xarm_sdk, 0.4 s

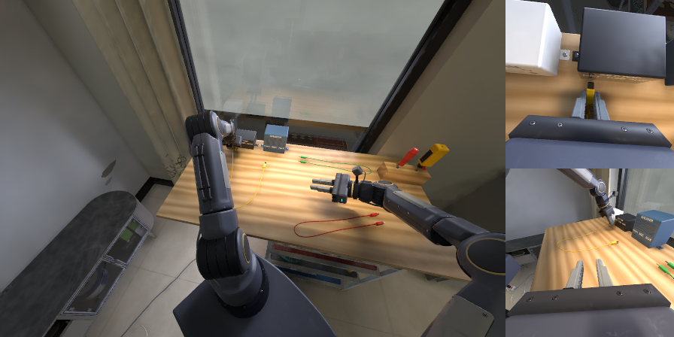R 490 185 149, -32 88 -34, 94 34 -1, 24. L 474 690 32, 35 25 -90, 57 -82 0, 14. Base. Camera 28 60 702, 46 48 -75, 73 -69 0
right.set_servo_cartesian([489.7, 184.8, 149.4, -179.0, -70.0, 108.7])
right.set_gripper_position(183)
left.set_servo_cartesian([473.8, 690.2, 32.3, -179.9, -25.6, 34.9])
left.set_gripper_position(106)
base.move(0.0, 0.0, 0.0)

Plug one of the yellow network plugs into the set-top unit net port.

right.set_servo_cartesian([489.8, 184.8, 149.4, -179.0, -70.0, 108.7])
left.set_servo_cartesian([480.9, 694.8, 33.5, -179.9, -25.7, 34.9])
left.set_gripper_position(0)
base.move(-0.1, 0.1, 0.0)
